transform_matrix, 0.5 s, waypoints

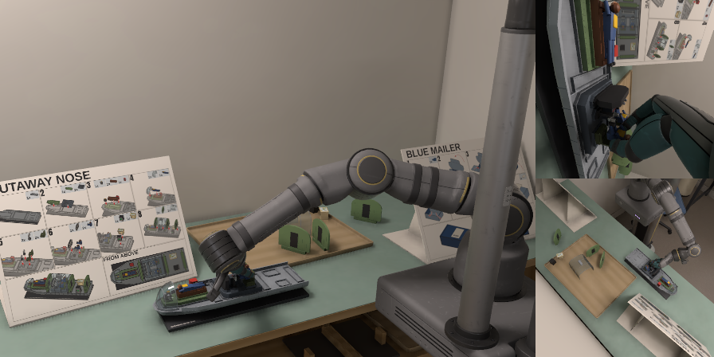R 356 394 83, 13 -71 -70, 99 10 8, 4, tips 13 27 104, 13 51 105, 6 37 56. Base. Camera -670 864 710, 84 -42 -34, -44 -90 2
matrix: -0.013 0.992 0.125 0.356 0.700 0.098 -0.708 0.394 -0.714 0.079 -0.695 0.083; gripper: 0.004; thumb: 0.013 0.027 0.104; index: 0.013 0.051 0.105; middle: 0.006 0.037 0.056
base: 0.000 0.000 0.000

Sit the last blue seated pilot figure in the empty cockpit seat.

matrix: -0.036 0.996 0.081 0.356 0.685 0.084 -0.724 0.391 -0.728 0.029 -0.685 0.077; gripper: 0.000; thumb: 0.014 0.032 0.103; index: 0.014 0.047 0.104; middle: 0.005 0.038 0.055
